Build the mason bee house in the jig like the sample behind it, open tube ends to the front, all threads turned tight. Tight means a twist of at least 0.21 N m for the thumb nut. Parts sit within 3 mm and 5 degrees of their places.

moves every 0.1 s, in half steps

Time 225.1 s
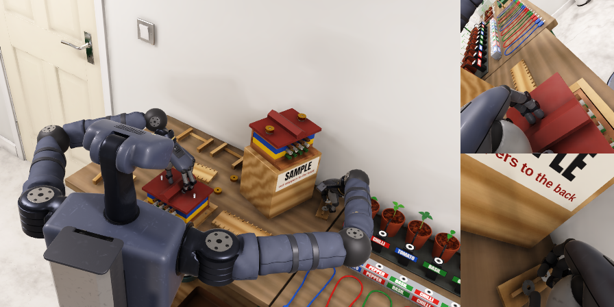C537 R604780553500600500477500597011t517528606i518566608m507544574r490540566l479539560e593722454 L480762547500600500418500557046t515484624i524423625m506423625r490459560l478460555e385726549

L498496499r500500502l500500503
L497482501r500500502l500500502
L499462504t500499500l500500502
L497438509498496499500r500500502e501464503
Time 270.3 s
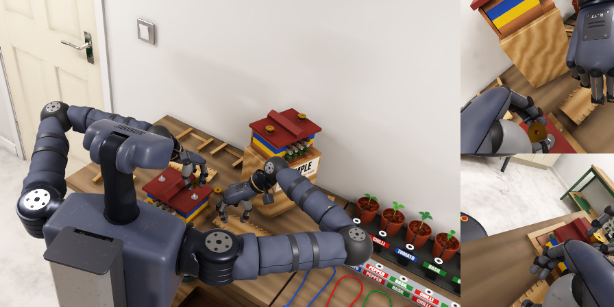C537 R524765516500600500400500507036t515521624i524572625m506572625r490540566l478539560e593720453 L493751536509598485424497435016t516469624i524438625m506438625r490457556l478458551e391705549

L499508502494498498500
L500510500
L500510500
L500510500
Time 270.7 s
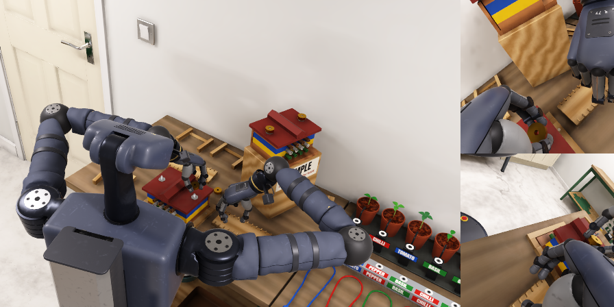C537 R524765516500600500400500507036t515521624i524572625m506572625r490540566l478539560e593720453 L493753536510598483424496435016t516469624i524438625m506438625r490457556l478458551e391707549

L500510500
L500510500
L498510499
L498510499
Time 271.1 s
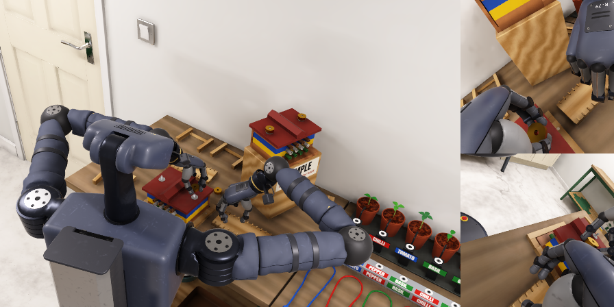C537 R524765516500600500400500507036t515521624i524572625m506572625r490540566l478539560e593720453 L493756536510598483424496435016t516469624i524439625m506438625r490457556l478458551e391708549

L500510500
L500510500
L500510500
L500510500t500489496
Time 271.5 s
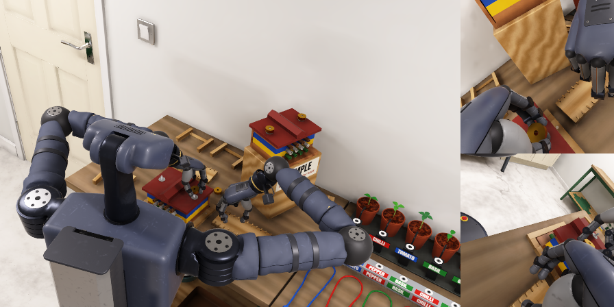C537 R525765516500600500400500507036t515521624i524572625m506572625r490540566l478539560e593720453 L493758536510598483424496435015t516469624i523439625m506438625r490457556l478458551e391710549

L500510500
L499510497e500500500
L499508497e496498500
L500504500t501492498i500503499m500504498
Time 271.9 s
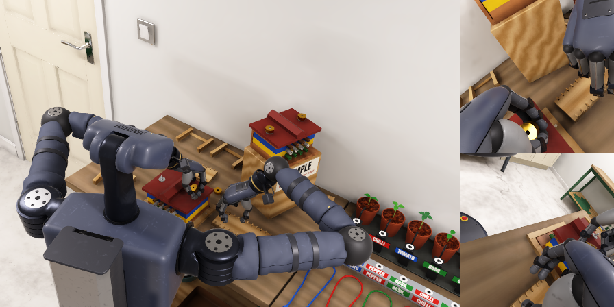C537 R524765516500600500400500507036t515521624i524572625m506572625r490540566l478539560e593720453 L493760536510598483424496435002t516460621i523444623m506442624r490457556l478458551e391710549

hold
Lt500498500i500501500m500502499
Lt500500501
Lm500501500
Lt500500499i500500499m500499500
Lt500501499i500498500m500498500
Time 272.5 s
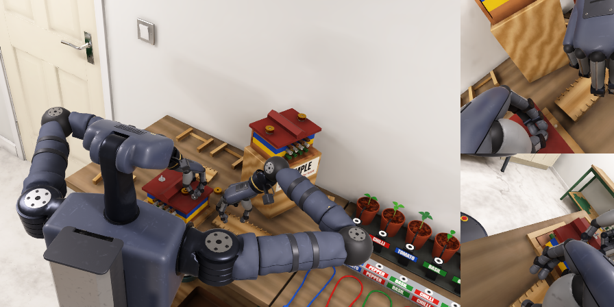C537 R524765516500600500400500507036t515521624i524572625m506572625r490540566l478539560e593720453 L493760536510598483424496435000t516458621i523445623m506443623r490457556l478458551e391710549

Lt500503500i500496500m500497500
Lt500505500i500495500m500496500
Lt499511502i501490501m500491501r500501502l500501501
Lt499514503i501489502m500489502r500504503l500500503
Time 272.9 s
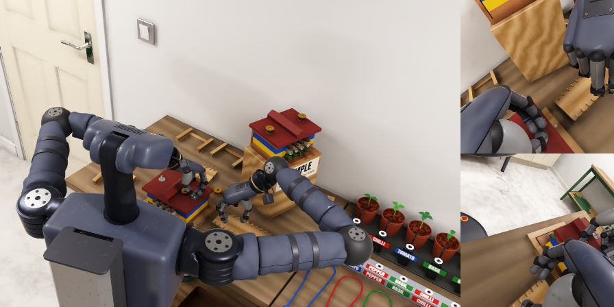C537 R524765516500600500400500507036t515521624i524572625m506572625r490540566l478539560e593720453 L493760536510598483424496435010t516463621i523439623m506438623r490457556l478458551e391710549

Lt499513503i501490502m500491502r500502506l500501504
Lt499510502i500494501m500495501r500501504l501503504
Lm500497501r500500503l501502505
Li500498500r500499504
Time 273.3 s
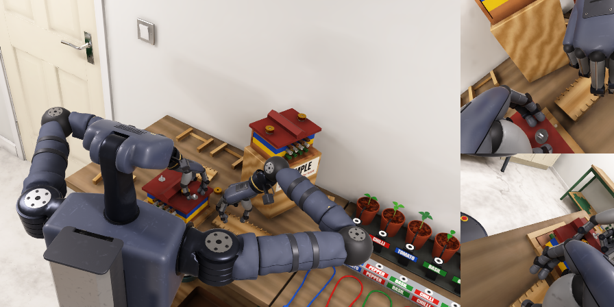C537 R524765516500600500400500507036t515521624i524572625m506572625r490540566l478539560e593720453 L493760536510598483424496435033t515477624i524429625m506429625r490460561l478461556e391710549

Lt500502500
L500492506r500500502l500500502
L503480516502502501500r500500502
L511478538506504502500
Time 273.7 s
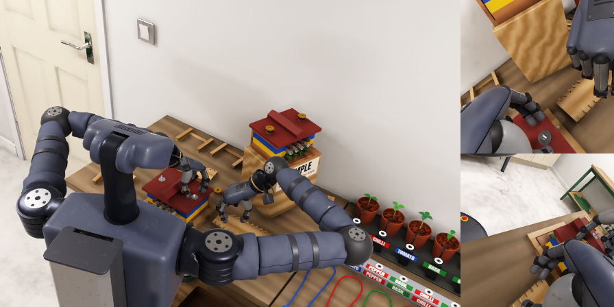C537 R524765516500600500400500507036t515521624i524572625m506572625r490540566l478539560e593720453 L494758538510598483424496435036t515478624i524428625m506428625r490459565l478461559e391709549

L523488566511506506500r500500501
L535502585514506509500t500502501i500498501m500498500
L550512591516506510500e552498504
L558526585514506507500t500502500i500498500e561504503
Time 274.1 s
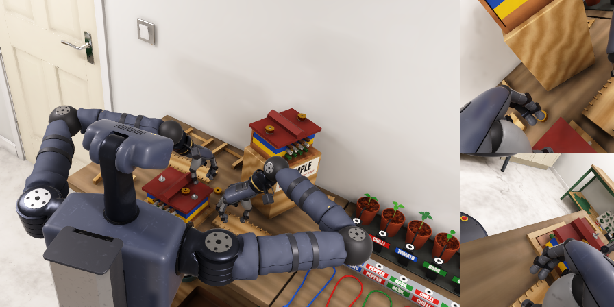C537 R524765516500600500400500507036t515521624i524572625m506572625r490540566l478539560e593720453 L500758555503600492421497439039t515480625i524426626m506426626r490459566l478461560e398709550

L560542575512506507500
L551560557511506504500
L537576537509504503500
L520574520
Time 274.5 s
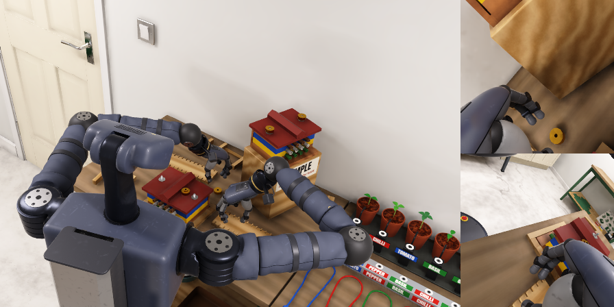C537 R525765516500600500400500507036t515521624i524572625m506572625r490540566l478539560e593720453 L511770568499600499419498442040t515481624i524426625m506426626r490459566l478461560e411715550

L508558507
L502534501
hold
hold
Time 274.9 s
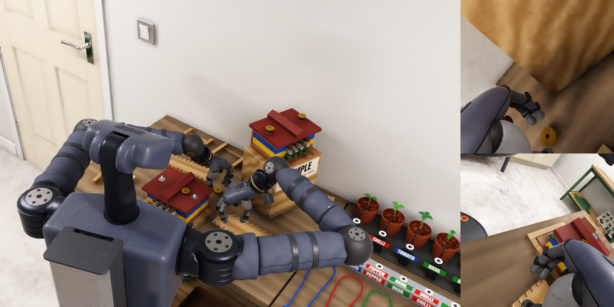C537 R524765516500600500400500507036t515521624i524572625m506572625r490540566l478539560e593720453 L512778569499600500419499442040t515481624i524425625m506426626r490459566l478461560e412720550

L500500500
hold
L498504499
L498510499501500498500e502500501
L498518499
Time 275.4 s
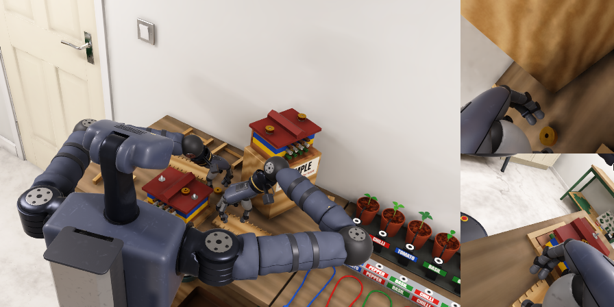C537 R525765516500600500400500507036t515521624i524572625m506572625r490540566l478539560e593720453 L512779569499600500419499442040t515481624i524425625m506426626r490459566l478461560e412720550

L500522500
L500522500
L500518500
L500510500
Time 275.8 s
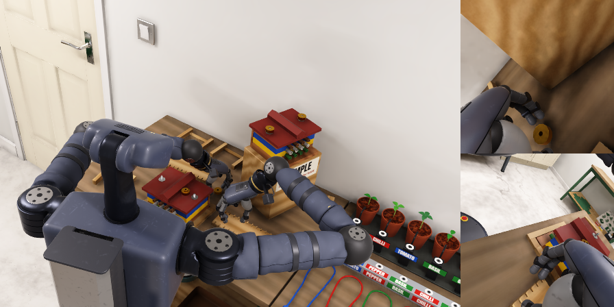C537 R525765516500600500400500507036t515521624i524572625m506572625r490540566l478539560e593720453 L512784569500600500419500442040t515481624i524425625m506426626r490459566l478461560e412722550

L500504500
hold
Lt500496500i500504500m500505500
Lt500495500i500505500
Li500505500m500506500
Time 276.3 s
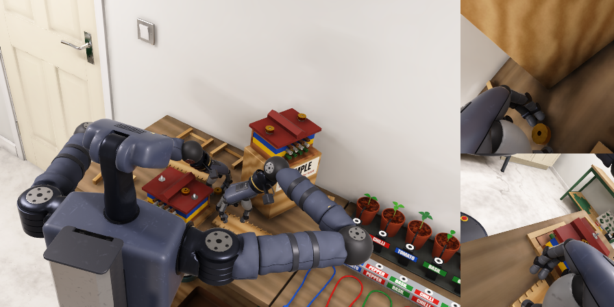C537 R525765516500600500400500507036t515521624i524572625m506572625r490540566l478539560e593720453 L512784569500600500419500442034t515478624i524429625m506429626r490459566l478461560e412722550

Lt500496500i500505500m500506500
Lt500496500i500505500m500506500
Li500505500m500506500
Lt500496500i500505500m500506500
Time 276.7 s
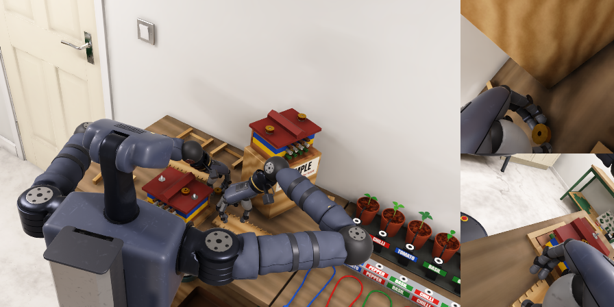C537 R525765516500600500400500507036t515521624i524572625m506572625r490540566l478539560e593720453 L512784569500600500419500442024t515474624i524435625m506436626r490459566l478461560e412722550

Lt500501500i500505500m500501499
Li500505500
Lt501495499i499501500m500503499
Lt501488498i499502499m500506499r500500498l501500498
